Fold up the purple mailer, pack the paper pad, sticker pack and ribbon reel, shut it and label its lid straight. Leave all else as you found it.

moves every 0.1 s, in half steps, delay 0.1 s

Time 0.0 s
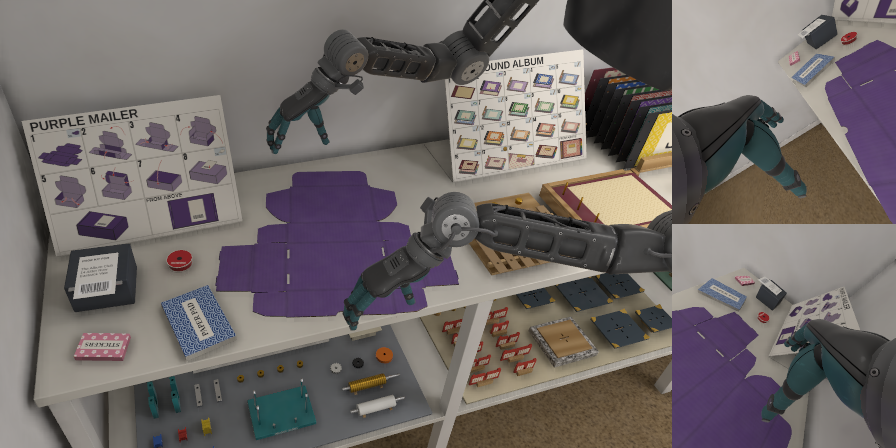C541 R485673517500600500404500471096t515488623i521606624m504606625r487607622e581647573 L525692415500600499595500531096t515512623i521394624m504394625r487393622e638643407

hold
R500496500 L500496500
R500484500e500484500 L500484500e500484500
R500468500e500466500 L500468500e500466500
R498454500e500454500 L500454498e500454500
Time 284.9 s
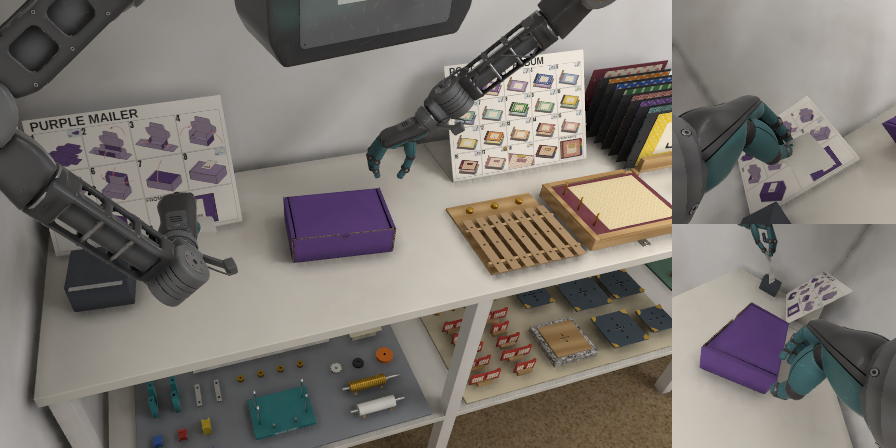C541 R537694520485598489402484489041t515519624i521575626m504575625r488576622e626583532 L440674458484569570515572432000t515460623i524449625m506448624r490457555e395588398

L583502574t500494498
L585502574499502497500t500495498e537552511
L585500575
L585498575
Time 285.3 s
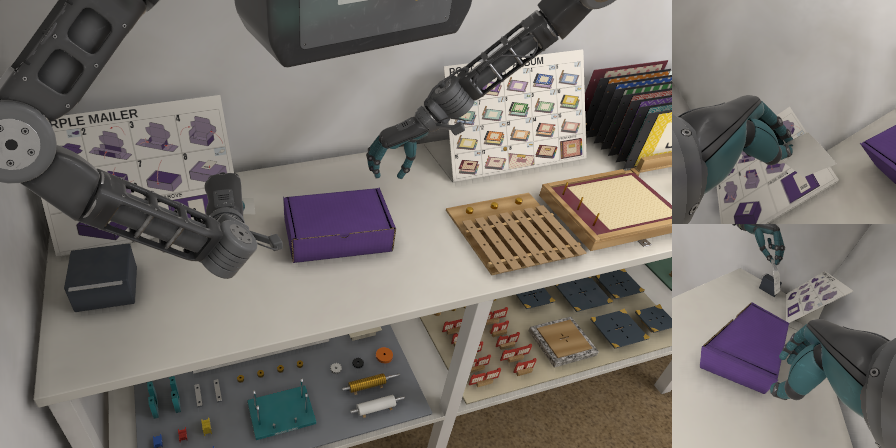C541 R537694520485598489402484489041t515519624i521575626m504575625r488576622e626584532 L455674472485570570514572432000t515460623i524449625m506447625r490457555e402596399

L584500572500502500500t501494498
L584502572500504500500t501492497m499503498
L586502568e561552526
L593502560i499504498m500504498e568552529
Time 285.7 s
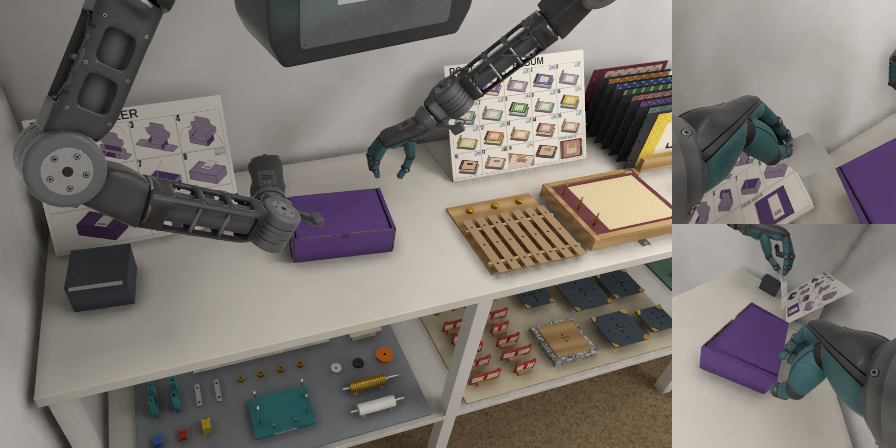C541 R537694520485598490402484489041t515519624i521575626m504575625r488576622e626583532 L476674489485569571513572432000t515460623i524449625m506448624r490457555e416610403

L599504552t500494498e575550529
L604506544t500495499m500503499
L605508537i499503499
L607508532t500495499
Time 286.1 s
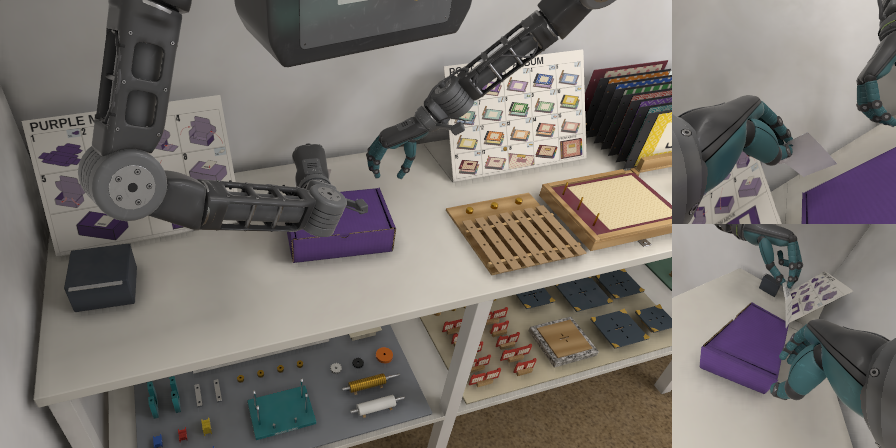C541 R537694520485598489402484489041t515519624i521575626m504575625r488576622e626584532 L494675497485569571513572432000t515460623i524449625m506448625r490457555e429618408

L594506527501502498500r500500501
L555504516
hold
hold
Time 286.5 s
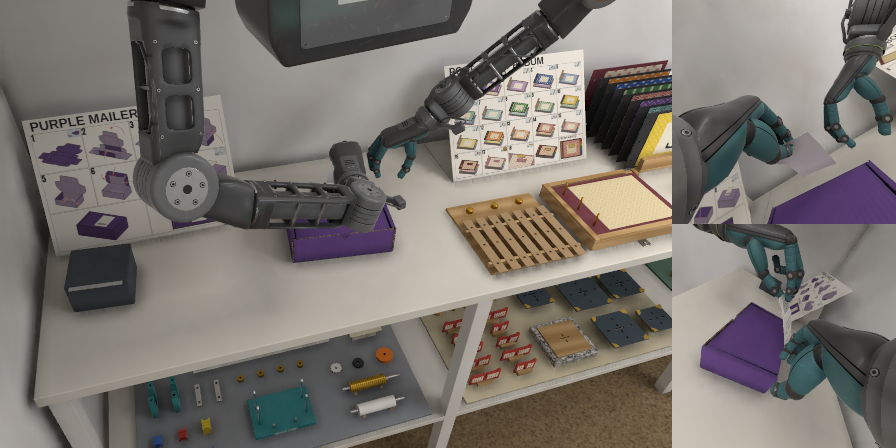C541 R537694520485598490402484489041t515519624i521575626m504575625r488576622e626583532 L510677502486569571514572432000t515460624i524449625m506448625r490457556e446623413

hold
L506508497501494498500
L512516495499488497500
L515518492500484496500
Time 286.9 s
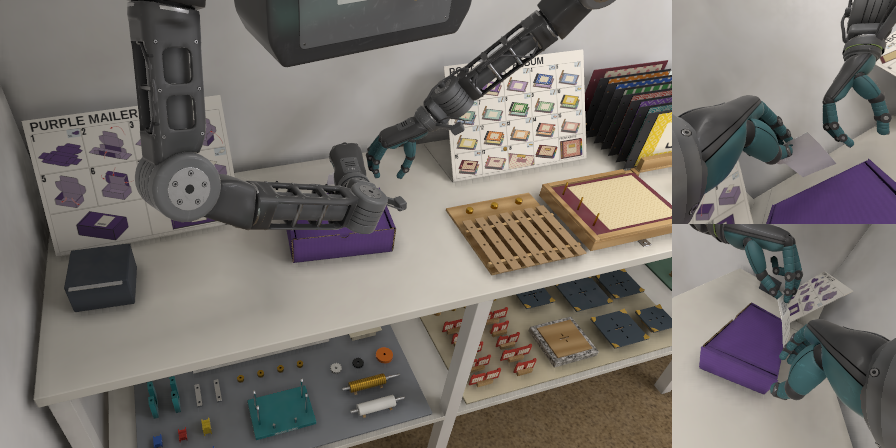C541 R536694520485598489402484489041t515519624i521575626m504575625r488576622e626584532 L510678501485569571516572433000t515460624i524449625m506448625r490457556e447623413

L513518493500484496500e537504515
L509518496
L503518499501496498500
L501520489502498501500
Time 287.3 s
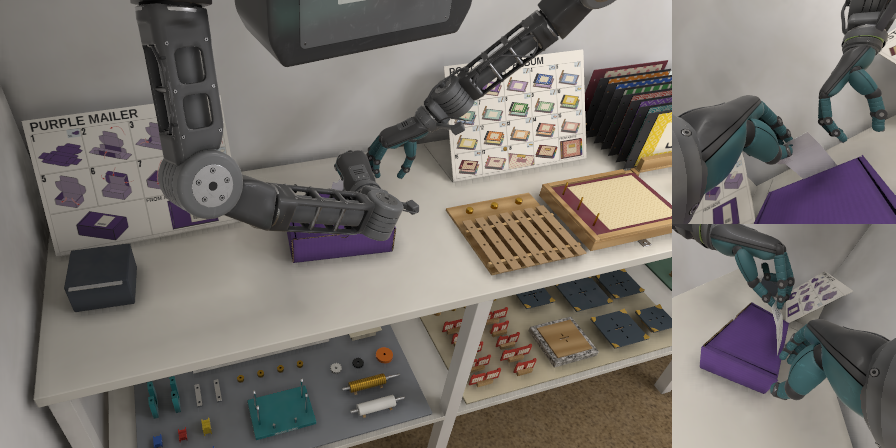C541 R537694520485598490402484489041t515519624i521575626m504575625r488576622e626583532 L513681500481569569523572435000t515460624i524449625m506448625r490457556e454624416

L503520481504500502500
L506526472504500500500
L504536466504500500500
L506544467506500501500
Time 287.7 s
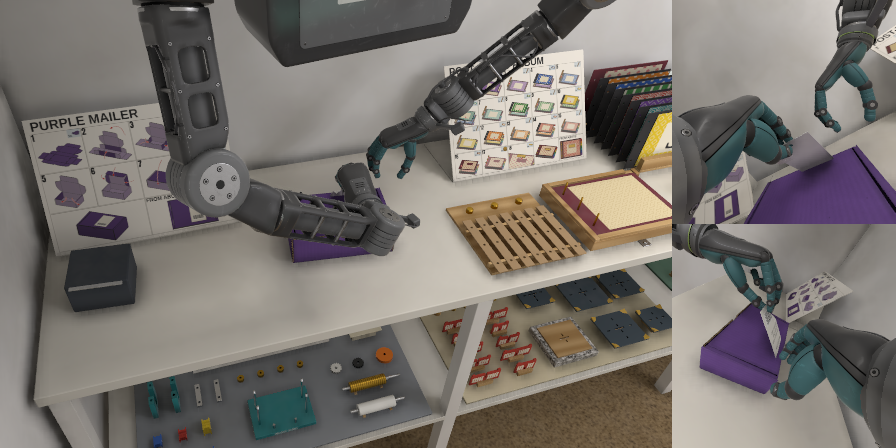C541 R537694520485598489402484489041t515519624i521575626m504575625r488576622e626583532 L513687496480567571524574437000t515460624i524449625m506448625r490457556e456624417

L505548473508500502500
L504548480508500502500
L501544485
L501528494502500501500
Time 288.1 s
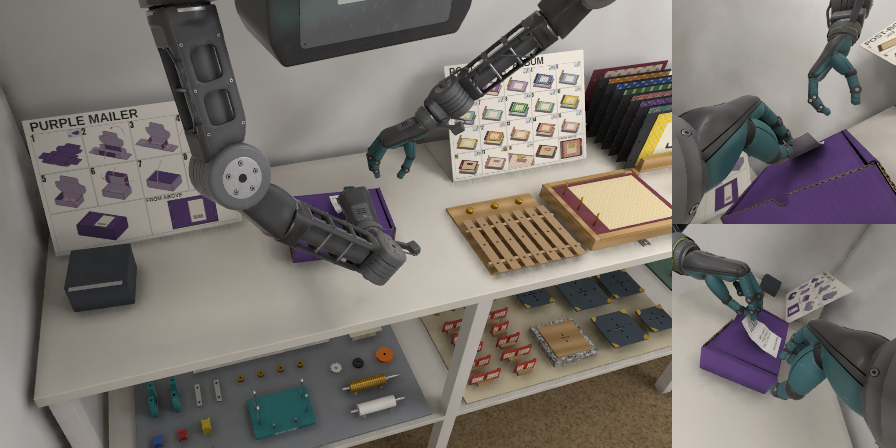C541 R537694520485598489402484489041t515519624i521575626m504575625r488576622e626583532 L514696490480563575523577441000t515460624i524449625m506448625r490457556e464625422

hold
hold
hold
R489500494 L498500499
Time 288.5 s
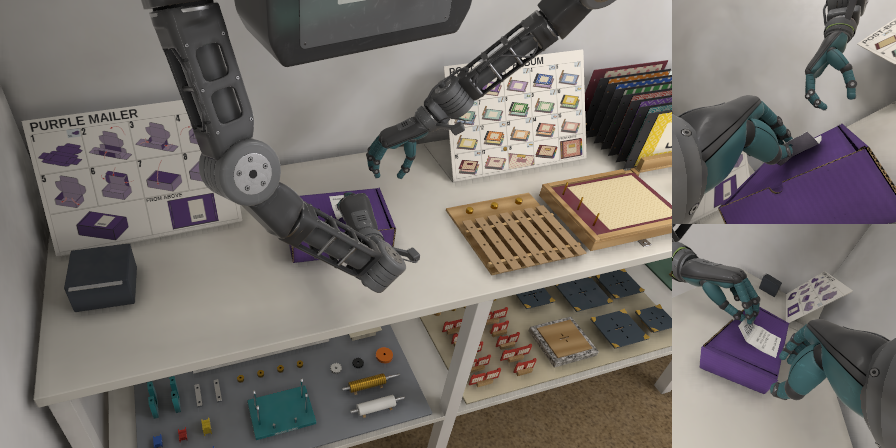C541 R537694520485598489402484489041t515519624i521575626m504575625r488576622e626583532 L515699490480563575522578441000t515460624i524449625m506448625r490457556e467625424

R482500491501500498500e478500550
R482500491502500496500e469496567
R483498493e466496564
R483498489501498498500e465498558 L498500499
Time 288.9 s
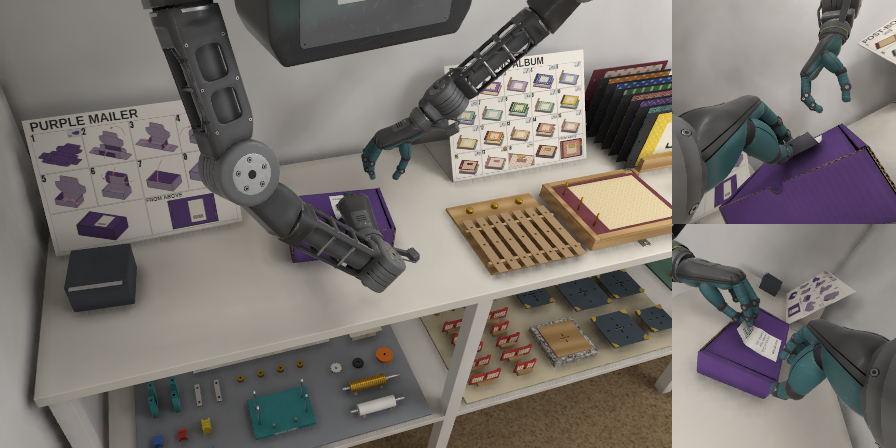C541 R533694518487599491402486489041t515519624i521575626m504575625r488576622e621583542 L514699490480563575522578441000t515460624i524449625m506448625r490457556e467625424

R489502492502498496500e464498555
R491502495e470498543
R489502492502500496500
R488502489502500496500 L498500499
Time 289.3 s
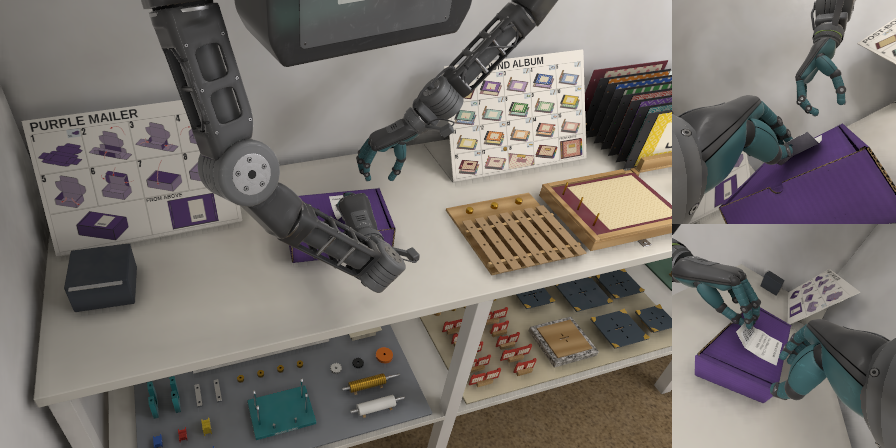C541 R530694517488599492402487488041t515519624i521575626m504575625r488576622e616583550 L514699490480563575522578441000t515460624i524449625m506448625r490457556e467625424

R487500491 L497500501
R484500492502498496500
R473502486505498496500 L497500501
R444502473506498492500 L494500499
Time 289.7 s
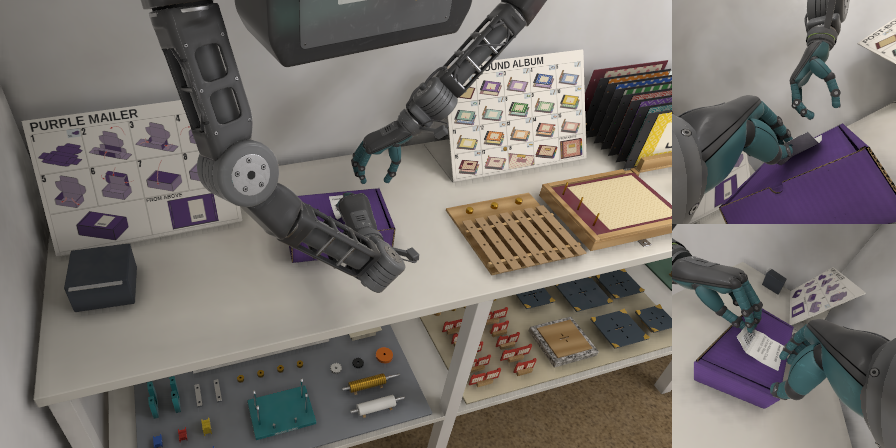C541 R527694515491599493401490487041t515519624i521575626m504575625r488576622e611585554 L514699490480563575522578441000t515460624i524449625m506448625r490457556e466625424

R423510457508498489500 L492500498
R425528458509496487500 L492500498
R447538467508496489500 L496500500
R471524482
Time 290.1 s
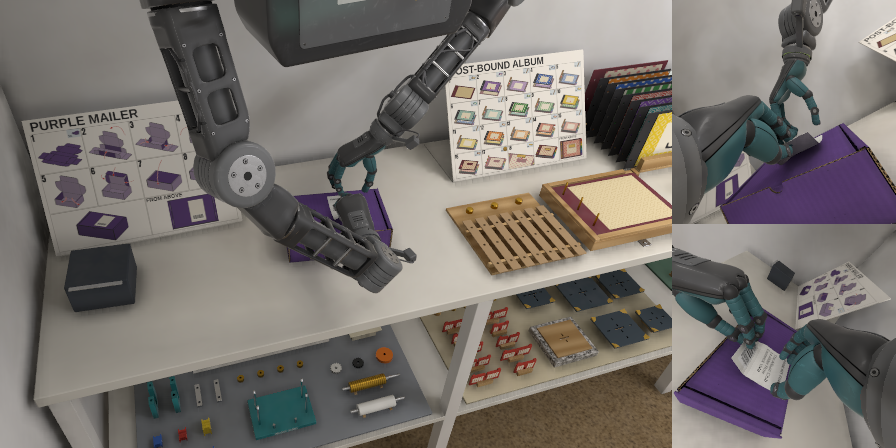C541 R514698508499600499401499485041t515519624i521575626m504575625r488576622e594595561 L513699489479563575522578441000t515460624i524449625m506448625r490457556e465625423

hold
hold
hold
R496510498
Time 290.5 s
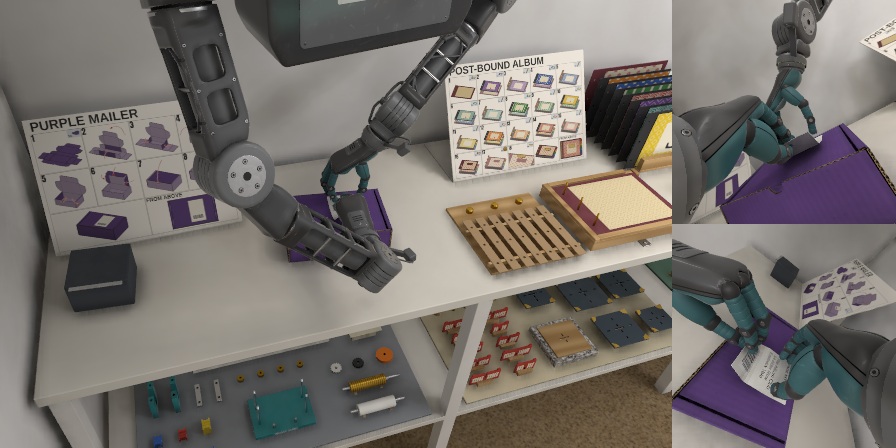C541 R511700506500600500401500485041t515519624i521575626m504575625r488576622e589598561 L513699490479563575522578441000t515460624i524449625m506447625r490457556e465625423

R495520497
R495524497
R497520501
R499512502
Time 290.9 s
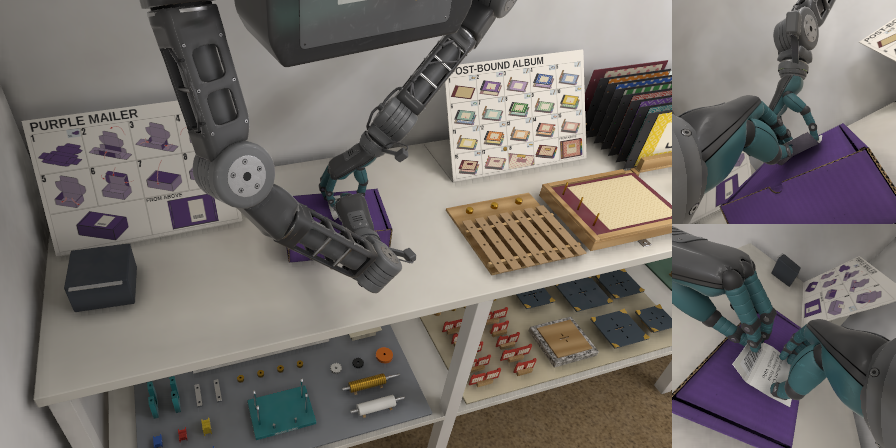C541 R510704506500600500401500485041t515519624i521574625m504575625r488576622e587601560 L513699490480563575522578441000t515460624i524449625m506448625r490457556e465625423

hold
Ri501503500
hold
Lt500496499i499502499m500502499
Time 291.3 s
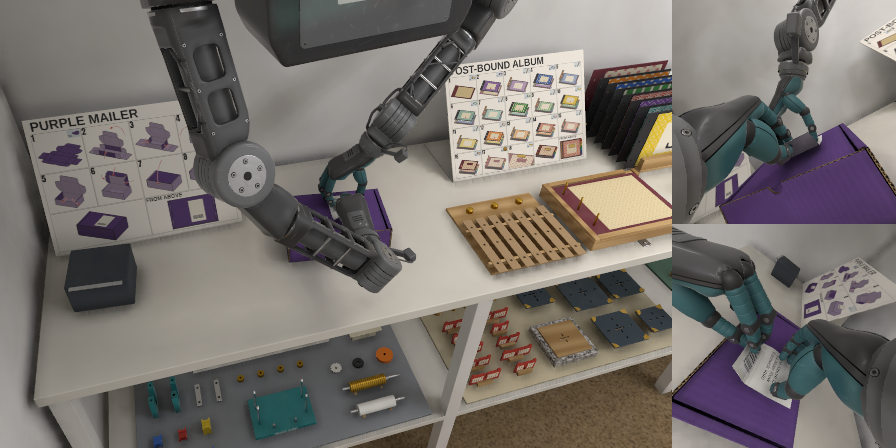C541 R510704506499600500401499485041t515519624i521574625m504575625r488576622e587601560 L513699490480563575522578441000t515460624i524449625m506448625r490457556e465625423

Ri500503500 Lt500499500i500501500m500501500
Ri500504501 Lt500501500i500499500m500499500
Lt500503500i500497500m500497500
Lt500505500i501493501m500495500
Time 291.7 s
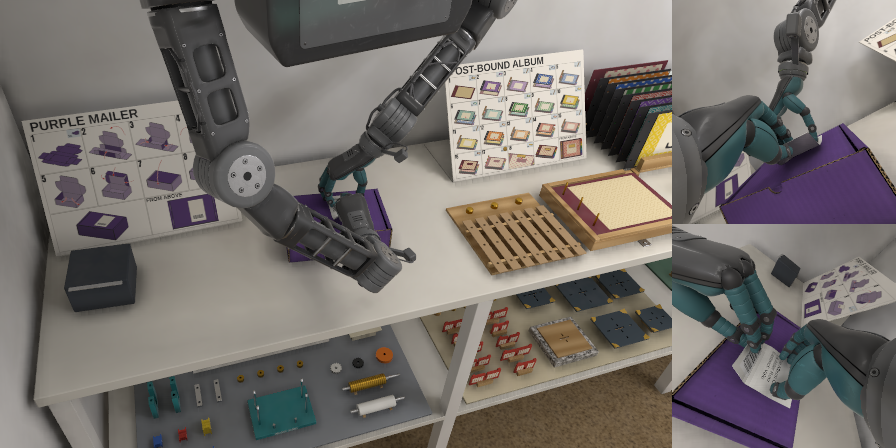C541 R510704506499600500401499485041t515519624i521574625m504575625r488576622e587601560 L513699490480563575522578441000t515461624i524448625m506447625r490457556e465625423

Rt500499500m499500501 Lt500515500i500485500m500486500r500502504
Ri500504501 Lt500516499i500487500r500501505
Lt501515499r500501505
Ri501505501 Lt501509499i500496500r500501505
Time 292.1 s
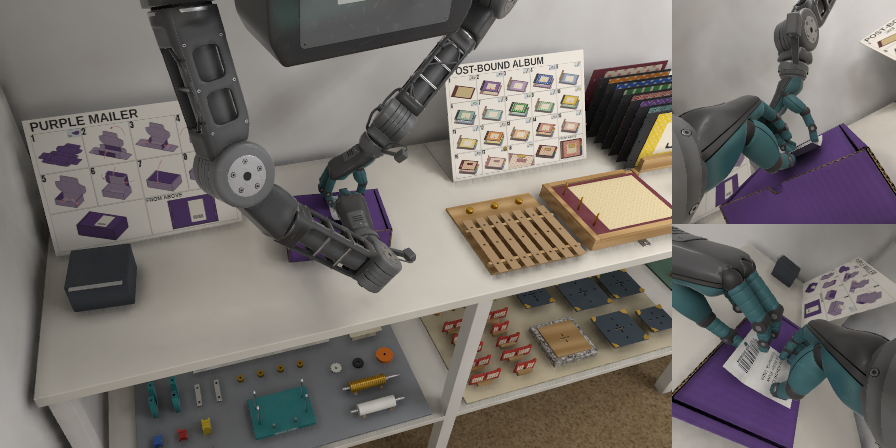C541 R510704506499600500401499485041t515519624i521574625m504575625r488576622e587601560 L512699490479563575522578441027t514476624i524435625m506434625r490459560e465625423

Lr500501505
Lt501502500
L502498496t501500500
Ri500505500 L502496496t501499501
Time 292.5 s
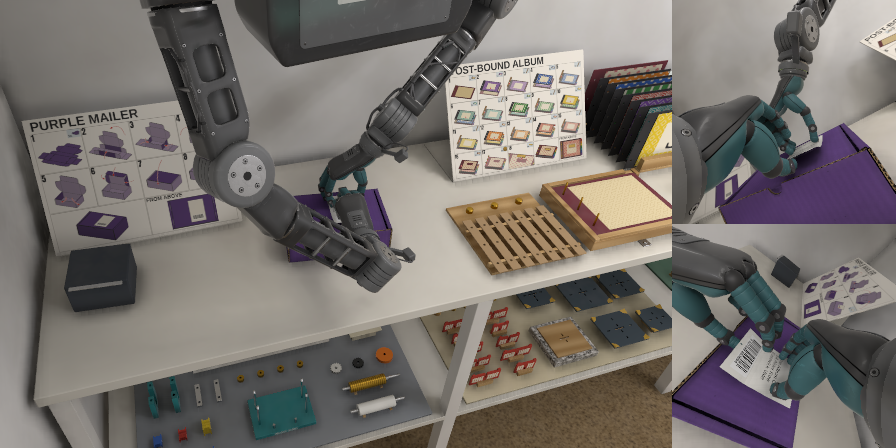C541 R510704506499600500401499485041t515519624i521574626m504575625r488576622e588601560 L512699490479563575522578441034t515481623i524432625m506432625r490460566e465625423

Ri500505500 L501496498t501498501
L500496500t501497501
L499496502t501496500
Ri500501500m501501500 L499496502
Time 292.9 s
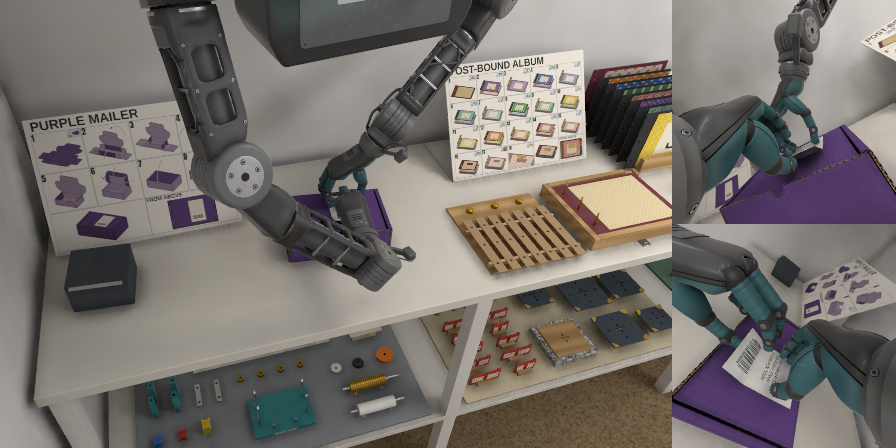C541 R510704506499600500401499485043t515518624i521578626m503575625r488576622e587601560 L512698490480563575522578441032t515479624i524432625m506432625r490459566e464625423

Rm501501501 Lt501497500
Ri499500500
Rt500501500 Lt501498500
Rt500505500i500497500m500499500
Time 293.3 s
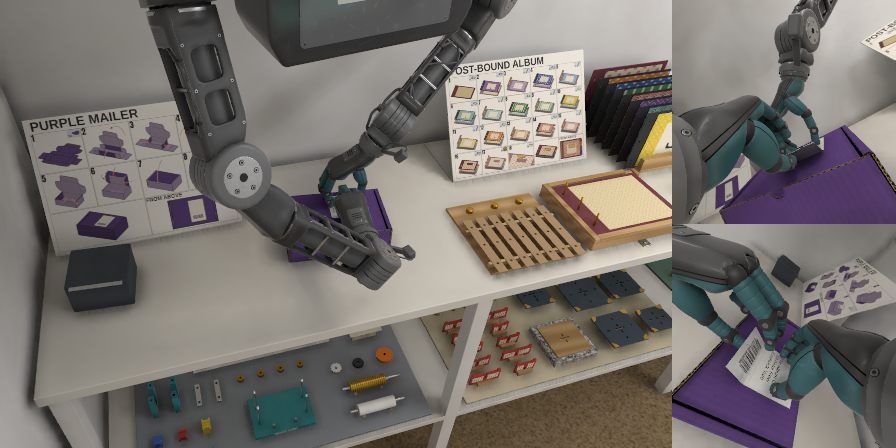C541 R510704506499600500401499485043t515518624i521578625m504575625r488576622e587601560 L512698490480563575522578441028t516476624i524432625m506432625r490459566e464625422

Rt500509499i500495500m500498500 Lt500499500
L503500495
Rt500507499 L504500488
Rt500501500i500496499 L505496478
